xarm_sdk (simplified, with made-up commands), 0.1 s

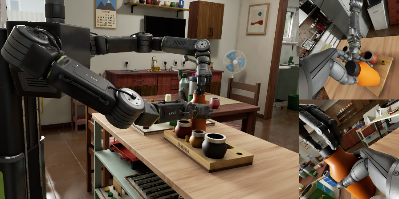R 574 270 148, -11 96 -26, 99 11 -1, 75, tips 13 -5 105, 18 82 106, 4 82 106, -10 82 103, -24 89 85. L 571 275 228, 0 1 -100, -4 100 1, 50, tips 12 -9 104, 20 -71 105, 5 -71 105, -8 -35 48, -18 -35 43. Base. Camera 479 -873 426, -11 97 -21, 99 12 4
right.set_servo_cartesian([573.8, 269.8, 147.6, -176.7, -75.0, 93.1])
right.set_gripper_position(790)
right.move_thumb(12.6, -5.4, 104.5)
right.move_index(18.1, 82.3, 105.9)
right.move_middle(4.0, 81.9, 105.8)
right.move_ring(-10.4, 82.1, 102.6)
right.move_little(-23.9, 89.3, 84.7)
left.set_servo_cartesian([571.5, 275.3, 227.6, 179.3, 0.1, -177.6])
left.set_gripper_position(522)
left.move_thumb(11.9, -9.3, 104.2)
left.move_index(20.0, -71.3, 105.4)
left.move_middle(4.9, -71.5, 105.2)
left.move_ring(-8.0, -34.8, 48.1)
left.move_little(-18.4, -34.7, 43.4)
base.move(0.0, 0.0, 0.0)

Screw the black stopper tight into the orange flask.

right.set_servo_cartesian([573.6, 269.6, 145.1, -176.3, -75.0, 92.7])
right.set_gripper_position(634)
right.move_thumb(9.4, 25.5, 105.5)
right.move_index(16.6, 63.9, 107.6)
right.move_middle(3.5, 71.2, 105.2)
right.move_ring(-10.0, 75.0, 103.2)
right.move_little(-23.8, 89.2, 84.7)
left.set_servo_cartesian([572.3, 274.4, 226.6, 179.3, 0.6, -152.1])
left.set_gripper_position(567)
left.move_thumb(12.8, -7.2, 104.5)
left.move_index(20.0, -72.3, 105.4)
left.move_middle(4.9, -72.5, 105.2)
left.move_ring(-8.0, -33.8, 54.1)
left.move_little(-18.4, -33.7, 46.4)
